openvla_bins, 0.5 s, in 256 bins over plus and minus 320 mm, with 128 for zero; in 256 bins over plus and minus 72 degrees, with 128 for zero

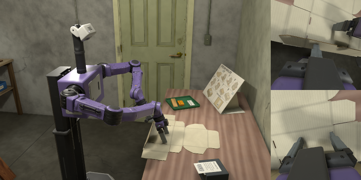R 192 296 1632, 34 89 29, -22 38 -90, 93. L 110 205 1762, 50 86 8, -21 21 -95, 0. Base. Camera 1736, -3 -93 -38

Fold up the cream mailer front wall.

128 128 128 128 128 128 255 133 135 130 128 128 130 0 128 128 128
